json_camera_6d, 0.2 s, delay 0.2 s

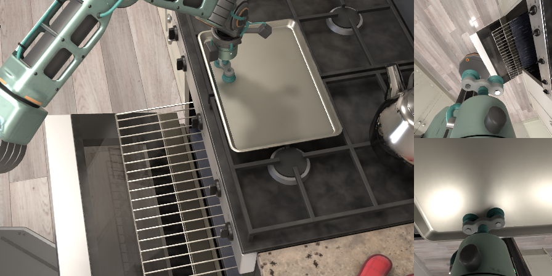R 42 -158 1548, -2 59 81, 38 75 -54, 0. L -366 -374 1412, -2 58 81, 87 41 -27, 40. Camera 2116, 2 -58 -81
{"right": {"position": [0.042, -0.158, 1.548], "rotation": [0.926, -0.295, 0.236, 0.377, 0.755, -0.537], "gripper": 0.000}, "left": {"position": [-0.366, -0.374, 1.412], "rotation": [0.497, -0.698, 0.516, 0.868, 0.415, -0.275], "gripper": 0.040}}

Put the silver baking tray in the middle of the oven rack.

{"right": {"position": [0.041, -0.156, 1.551], "rotation": [0.925, -0.297, 0.237, 0.379, 0.754, -0.536], "gripper": 0.000}, "left": {"position": [-0.367, -0.374, 1.412], "rotation": [0.497, -0.698, 0.516, 0.868, 0.414, -0.275], "gripper": 0.040}}
